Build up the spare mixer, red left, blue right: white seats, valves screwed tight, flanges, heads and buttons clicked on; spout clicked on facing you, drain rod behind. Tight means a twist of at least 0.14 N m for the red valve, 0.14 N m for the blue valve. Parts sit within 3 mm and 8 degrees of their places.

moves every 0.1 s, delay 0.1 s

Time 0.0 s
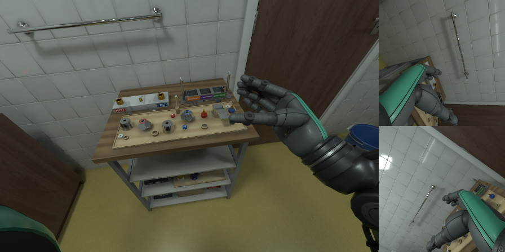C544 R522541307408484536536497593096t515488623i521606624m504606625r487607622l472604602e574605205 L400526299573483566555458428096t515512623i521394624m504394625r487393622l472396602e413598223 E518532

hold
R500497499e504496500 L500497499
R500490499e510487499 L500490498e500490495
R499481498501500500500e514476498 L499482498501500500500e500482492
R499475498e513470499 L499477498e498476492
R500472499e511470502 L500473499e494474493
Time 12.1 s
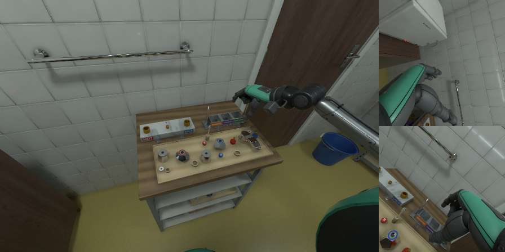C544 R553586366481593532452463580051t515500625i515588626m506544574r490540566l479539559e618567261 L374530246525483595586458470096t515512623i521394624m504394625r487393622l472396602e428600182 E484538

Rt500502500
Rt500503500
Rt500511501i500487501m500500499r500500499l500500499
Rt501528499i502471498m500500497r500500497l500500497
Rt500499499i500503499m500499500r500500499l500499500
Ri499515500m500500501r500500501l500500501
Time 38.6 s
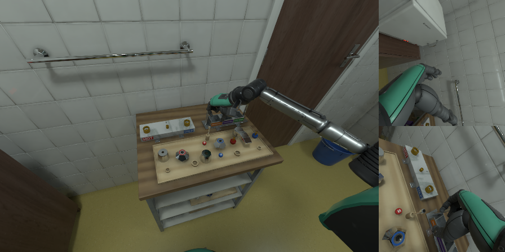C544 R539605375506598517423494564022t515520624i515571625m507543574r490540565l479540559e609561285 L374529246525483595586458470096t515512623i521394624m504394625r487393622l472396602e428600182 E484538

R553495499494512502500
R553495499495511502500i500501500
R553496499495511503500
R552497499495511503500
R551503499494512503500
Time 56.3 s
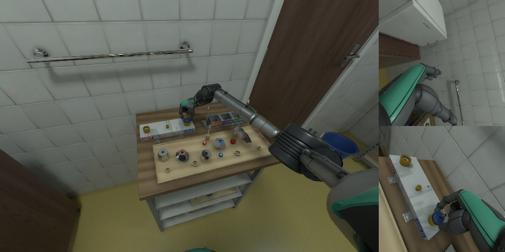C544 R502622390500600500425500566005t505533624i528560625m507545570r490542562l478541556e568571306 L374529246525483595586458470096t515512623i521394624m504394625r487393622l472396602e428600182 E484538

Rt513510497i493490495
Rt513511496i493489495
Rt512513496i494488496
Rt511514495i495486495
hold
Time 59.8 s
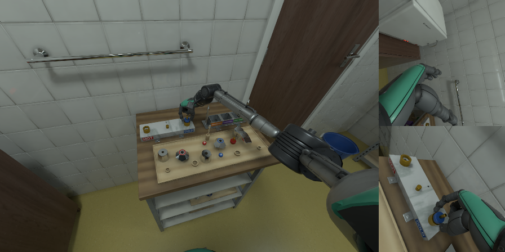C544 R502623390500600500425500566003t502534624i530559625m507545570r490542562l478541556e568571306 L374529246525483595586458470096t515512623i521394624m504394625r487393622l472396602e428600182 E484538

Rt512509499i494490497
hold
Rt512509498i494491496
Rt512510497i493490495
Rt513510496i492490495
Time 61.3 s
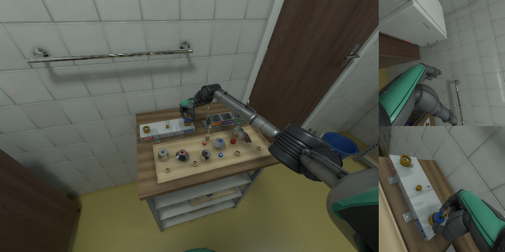C544 R502623390500600500425500566018t516524624i517569625m507545570r490542562l478541556e568571306 L374529246525483595586458470096t515512623i521394624m504394625r487393622l472396602e428600182 E484538

Rt485507500i514493500
Rt493509499i506492499
Rt503511499i498489498
R500500500t510513498i493486496
Rt512509499i493489497
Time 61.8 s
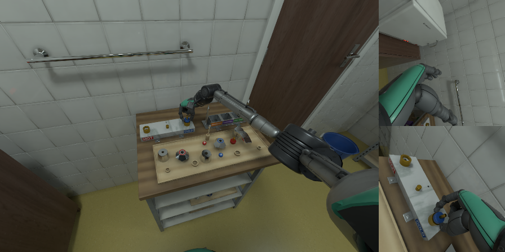C544 R502623390500600500425500566003t502534624i530559625m507545570r490542562l478541556e568571306 L374529246525483595586458470096t515512623i521394624m504394625r487393622l472396602e428600182 E484538

hold
Rt512509498i494490496
Ri494490496
Rt513510497i493490495
Rt513511496i493489495
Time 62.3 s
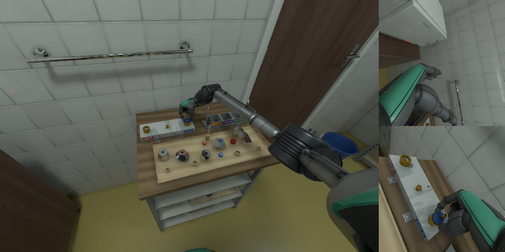C544 R502623390500600500425500566007t506531624i525562625m507545570r490542562l478541556e568571306 L374529246525483595586458470096t515512623i521394624m504394625r487393622l472396602e428600182 E484538

Rt513512495i493488495
Rt512514495
Ri497486496
Rt504500500i497500500
Rt503498500i498503500
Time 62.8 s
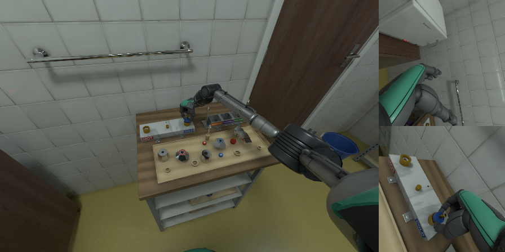C544 R502623390500600500425500566012t517528624i516565625m507545570r490542562l478541556e568571306 L374529246525483595586458470096t515512623i521394624m504394625r487393622l472396602e428600182 E484538

Rt502496500i498504500
Rt500497500i501503500
Rt492498500i507501500
Rt485502500i513497500
Rt484506500i515494500
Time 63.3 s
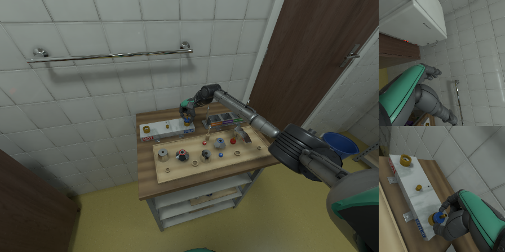C544 R502623390500600500425500566018t513524624i520569625m507545570r490542562l478541556e568571306 L374529246525483595586458470096t515512623i521394624m504394625r487393622l472396602e428600182 E484538

Rt490508499i510493499
Rt499510499i501491498
Rt507513499i494488497
Rt510514498i492486496
Rt511509499i494490497
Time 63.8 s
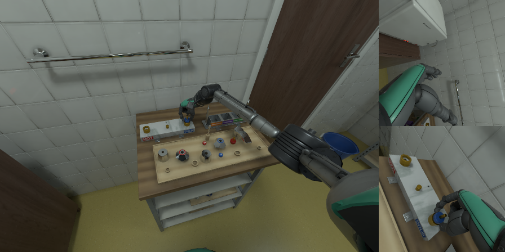C544 R502623390500600500425500566003t502534624i529559625m507545570r490542562l478541556e568571306 L374529246525483595586458470096t515512623i521394624m504394625r487393622l472396602e428600182 E484538

Rt512509499
Rt512509498i494491496
Rt513510497i494490496
Rt513511496i493490495
Rt513512495i494489495
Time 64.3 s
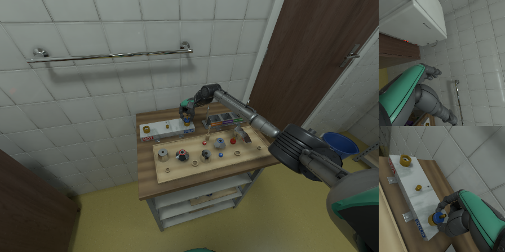C544 R502623390500600500425500566008t508530624i524563625m507545570r490542562l478541556e568571306 L374529246525483595586458470096t515512623i521394624m504394625r487393622l472396602e428600182 E484538

Rt512513495i494488495
Rt511514496i496486496
Rt509515496i498486496
Rt504499500i498501500
Rt502496500i498504500
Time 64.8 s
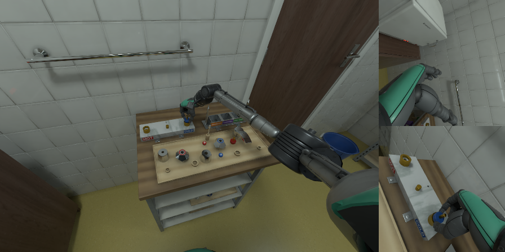C544 R502623390500600500425500566012t517528624i516565625m507545570r490542562l478541556e568571306 L374529246525483595586458470096t515512623i521394624m504394625r487393622l472396602e428600182 E484538

Ri499504500
Rt495497500i504503500
Rt487501500i511499500
Rt483505500i515495500
Rt486507500i513493500
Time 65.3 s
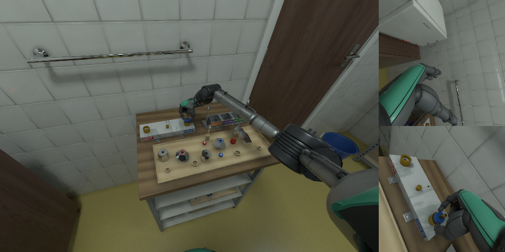C544 R502623390500600500425500566015t506526624i526567625m507545570r490542562l478541556e568571306 L374529246525483595586458470096t515512623i521394624m504394625r487393622l472396602e428600182 E484538

R500500500t496509499i505492499
Rt505512499i497489498
Rt510514498i492486496
Rt512509499i494490497
Ri494491497
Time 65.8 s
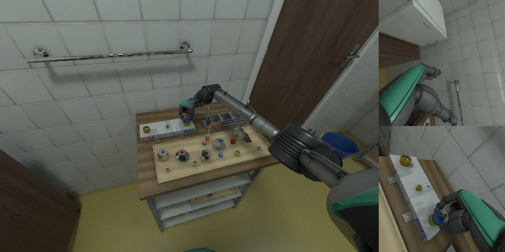C544 R502623390500600500425500566002t503535624i529559625m507545570r490542562l478541556e568571306 L374529246525483595586458470096t515512623i521394624m504394625r487393622l472396602e428600182 E484538

Rt511508498i494491496
Rt511508497i493490495
Rt512510496
Rt513511496i494489495
Rt512512496i494488496
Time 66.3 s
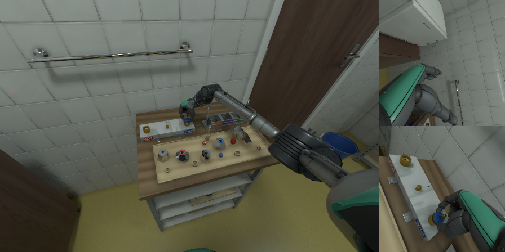C544 R502623390500600500425500566008t508531624i524563625m507545570r490542562l478541556e568571306 L374529246525483595586458470096t515512623i521394624m504394625r487393622l472396602e428600182 E484538

Rt511514496i494487496
hold
Rt504500500i498500500
Rt502497500i499503500
Rt502495500i500504500
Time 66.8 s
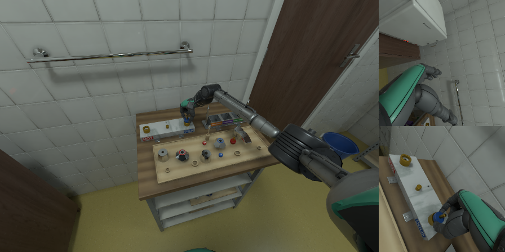C544 R502623390500600500425500566014t517527624i515567626m507545570r490542562l478541556e568571306 L374529246525483595586458470096t515512623i521394624m504394625r487393622l472396602e428600182 E484538

Rt498497499i502503499
Rt491499499i509501499
Rt485504500i514497500
Rt484507500i514493500
Rt491508500i508492500
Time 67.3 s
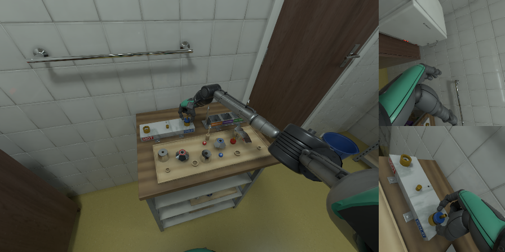C544 R502623390500600500425500566013t503528624i529566625m507545570r490542562l478541556e568571306 L374529246525483595586458470096t515512623i521394624m504394625r487393622l472396602e428600182 E484538

Rt501510499i500490498
Rt509513499i494487497
Rt510513498i492487496
Rt511509499i493490497
Rt512509498i494491496
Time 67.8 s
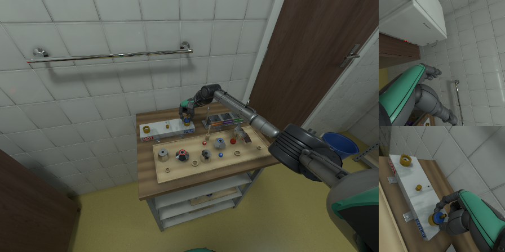C544 R502623390500600500425500566003t502534624i528559625m507545570r490542562l478541556e568571306 L374529246525483595586458470096t515512623i521394624m504394625r487393622l472396602e428600182 E484538

Rt513509498i494491496
Rt513510497i493490496
Rt513511496
Rt513513495i494488495
Ri495487495
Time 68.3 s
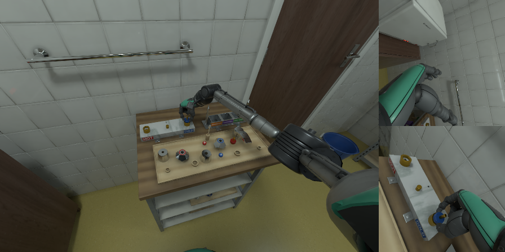C544 R502623390500600500425500566010t511529624i522563625m507545570r490542562l478541556e568571306 L374529246525483595586458470096t515512623i521394624m504394625r487393622l472396602e428600182 E484538

Rt510515495i496487495
Ri498486496
Rt503499500i498502500
Rt502496500i499505500
Rt500496500
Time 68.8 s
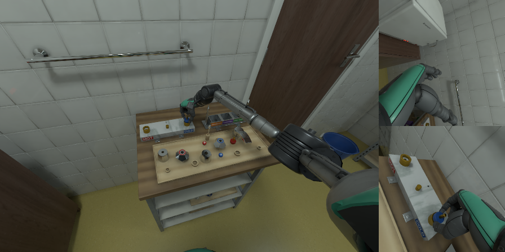C544 R502623390500600500425500566014t518527624i515567625m507545570r490542562l478541556e568571306 L374529246525483595586458470096t515512623i521394624m504394625r487393622l472396602e428600182 E484538

R500500500t494498500i506502500
Rt486501500i512498500
Rt483506500i515494500
Rt488508499i511493499
Rt497510499i503491499
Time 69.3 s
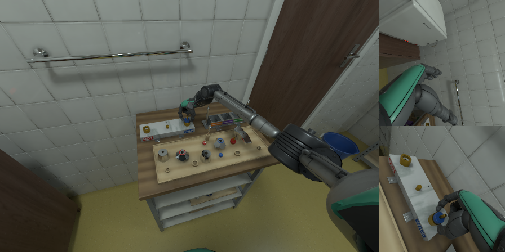C544 R502623390500600500425500566010t501529624i531564625m507545570r490542562l478541556e568571306 L374529246525483595586458470096t515512623i521394624m504394625r487393622l472396602e428600182 E484538

Rt506512499i495488498
Rt510513498i492486496
Rt512509499i494490497
hold
Rt512509498i494491496
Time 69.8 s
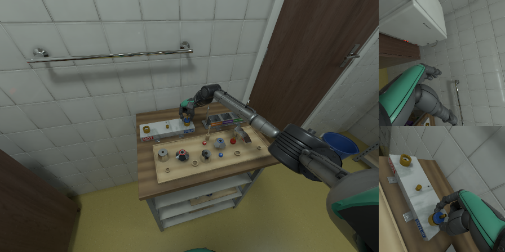C544 R502623390500600500425500566003t503534624i529559625m507545570r490542562l478541556e568571306 L374529246525483595586458470096t515512623i521394624m504394625r487393622l472396602e428600182 E484538

Rt513509497i493490495
Rt513510496i492490495
Rt513511496i493489495
Rt513513496i494488496
Ri495487496
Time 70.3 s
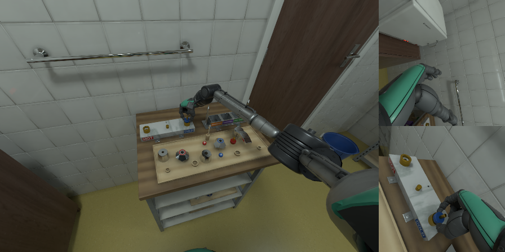C544 R502623390500600500425500566011t511529624i520564625m507545570r490542562l478541556e568571306 L374529246525483595586458470096t515512623i521394624m504394625r487393622l472396602e428600182 E484538

Rt510515495i498486496
Rt504500500i498500500
Rt502496500i500503500
Rt501496500i500504500
R500500499t496497499i503503499
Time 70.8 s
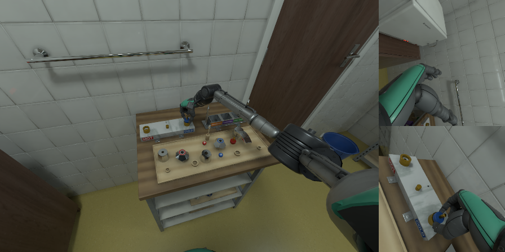C544 R502623390500600500425500566016t518525624i515568625m507545570r490542562l478541556e568571306 L374529246525483595586458470096t515512623i521394624m504394625r487393622l472396602e428600182 E484538

Rt489500500i509500500
Rt484504500i514496500
Rt485507500i514493500
Rt493509499i507492499
Rt503511499i498490498
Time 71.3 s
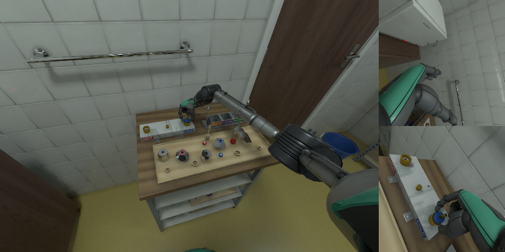C544 R502623390500600500425500566008t500531624i532562625m507545570r490542562l478541556e568571306 L374529246525483595586458470096t515512623i521394624m504394625r487393622l472396602e428600182 E484538

Rt510514498i493487496
Rt512509499i493489497
Ri494490497
Rt512508498
Ri494490496
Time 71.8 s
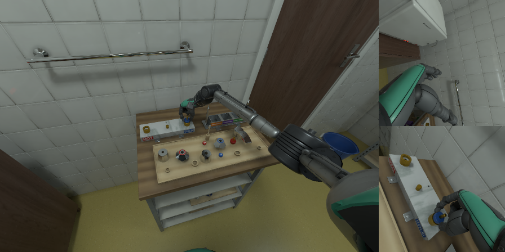C544 R502623390500600500425500566005t504533624i528560625m507545570r490542562l478541556e568571306 L374529246525483595586458470096t515512623i521394624m504394625r487393622l472396602e428600182 E484538

Rt512510497i493490496
Rt513511496i492489495
Rt513512496i493489495
Rt512514495i494487495
Rt510515495
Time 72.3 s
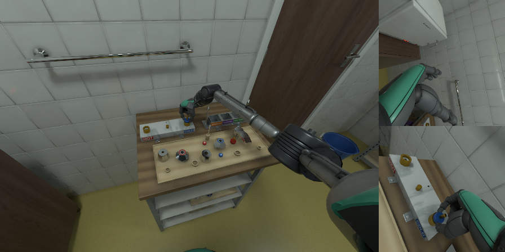C544 R502623390500600500425500566011t512529624i519564625m507545570r490542562l478541556e568571306 L374529246525483595586458470096t515512623i521394624m504394625r487393622l472396602e428600182 E484538

Rt505500500i497500500
Rt503498500i499502500
Rt501496500i499504500
Rt499497499i501503499
R500500500t492498500i507501500
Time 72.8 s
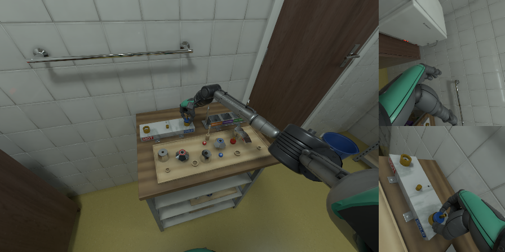C544 R502623390500600500425500566016t518525624i515568625m507545570r490542562l478541556e568571306 L374529246525483595586458470096t515512623i521394624m504394625r487393622l472396602e428600182 E484538

Rt485502500i513497500
Rt484506500i515494500
Rt490508500i510493500
Rt499510499i501491499
Rt507513498i494487497
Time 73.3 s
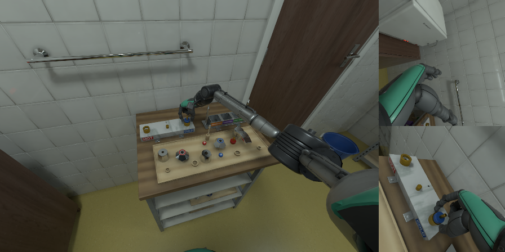C544 R502623390500600500425500566008t501531624i532563625m507545570r490542562l478541556e568571306 L374529246525483595586458470096t515512623i521394624m504394625r487393622l472396602e428600182 E484538

Rt510514498i492486496
Rt511509499i494490497
Rt512509499
Rt512509498i494490496
Rt512510497i493490495
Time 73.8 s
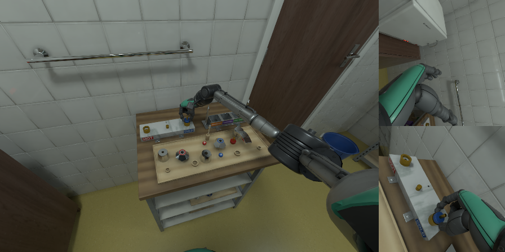C544 R502623390500600500425500566005t505532624i527560626m507545570r490542562l478541556e568571306 L374529246525483595586458470096t515512623i521394624m504394625r487393622l472396602e428600182 E484538

Rt513511496i493489495
Rt513512496i494489495
Rt512513495i495487495
Rt511514495i496486495
hold
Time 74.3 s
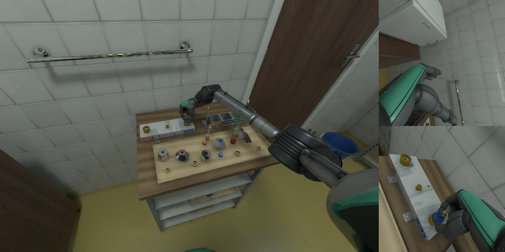C544 R502623390500600500425500566011t515529624i518565625m507545570r490542562l478541556e568571306 L374529246525483595586458470096t515512623i521394624m504394625r487393622l472396602e428600182 E484538

Rt503499500i497501500
Rt502496500i498504500
Rt501496500i499504500
Rt495497500i504503500
Rt488501500i511499500
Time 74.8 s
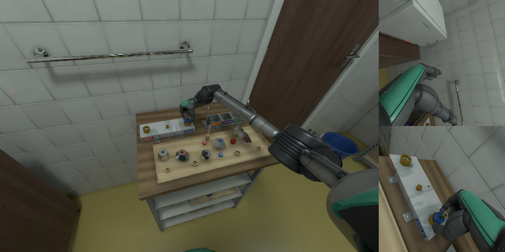C544 R502623390500600500425500566017t517524624i516569625m507545570r490542562l478541556e568571306 L374529246525483595586458470096t515512623i521394624m504394625r487393622l472396602e428600182 E484538

Rt483505500i515495500
Rt486507500i513493500
Rt495509499i505492499
Rt505512499i497489498
Rt510514498i492486496
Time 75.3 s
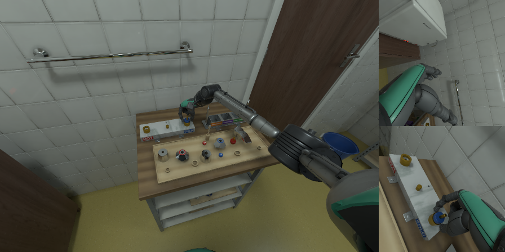C544 R502623390500600500425500566005t500533624i531561625m507545570r490542562l478541556e568571306 L374529246525483595586458470096t515512623i521394624m504394625r487393622l472396602e428600182 E484538

Rt512509499i494490497
Ri494490497
Rt512509498i494490496
Rt512509497i493490495
Rt513510496i493490495
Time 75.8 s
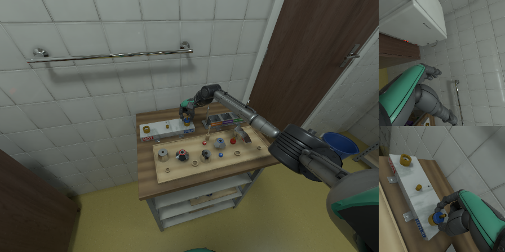C544 R502623390500600500425500566006t506531624i527561625m507545570r490542562l478541556e568571306 L374529246525483595586458470096t515512623i521394624m504394625r487393622l472396602e428600182 E484538

Rt513512496i493489495
Rt512513496i494488496
Rt510514496i495487496
Rt509515495
Rt504500500i497500500
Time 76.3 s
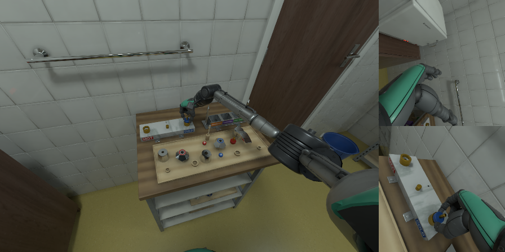C544 R502623390500600500425500566011t516529624i516565625m507545570r490542562l478541556e568571306 L374529246525483595586458470096t515512623i521394624m504394625r487393622l472396602e428600182 E484538

Rt502497500i498503500
Rt501495500i499504500
Rt498497499i502503499
Rt491499499i509501499
Rt485504500i514497500
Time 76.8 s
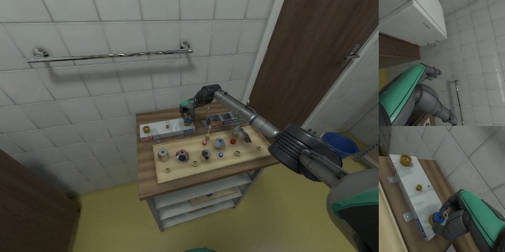C544 R502623390500600500425500566017t515525624i518569625m507545570r490542562l478541556e568571306 L374529246525483595586458470096t515512623i521394624m504394625r487393622l472396602e428600182 E484538

Rt484507500i514493500
R500500500t491508500i508492500
Rt501510499i500490498
Rt509513499i494487497
Rt510513498i492487496
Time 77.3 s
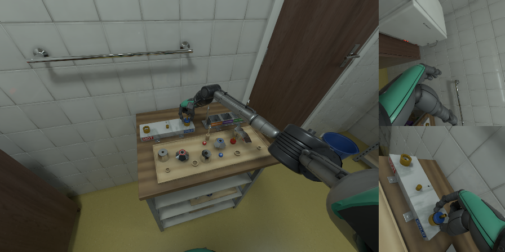C544 R502623390500600500425500566003t502534624i530559624m507545570r490542562l478541556e568571306 L374529246525483595586458470096t515512623i521394624m504394625r487393622l472396602e428600182 E484538

Rt512509499i494490497
Ri494491496
Rt513509498i494491496
Rt513510497i493490496
Rt513511496i493489496
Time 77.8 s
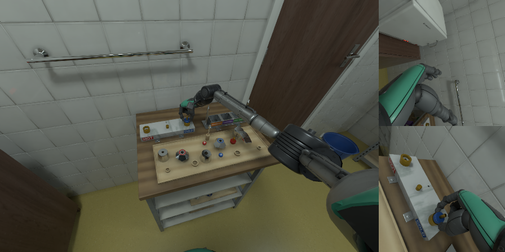C544 R502623390500600500425500566007t506531624i526562625m507545570r490542562l478541556e568571306 L374529246525483595586458470096t515512623i521394624m504394625r487393622l472396602e428600182 E484538

Rt513512495i493488495
Rt513514495i494487495
hold
Rt508516495i499486496
Rt502499500i498502500
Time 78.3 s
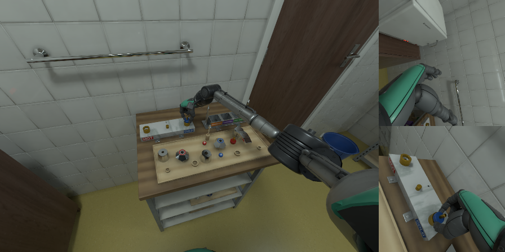C544 R502623390500600500425500566011t517528624i516565625m507545570r490542562l478541556e568571305 L374529246525483595586458470096t515512623i521394624m504394625r487393622l472396602e428600182 E484538

Rt502496500i499505500
Rt500496500
R500500500t494497500i506502500
Rt486501500i512498500
Rt483506500i515494500
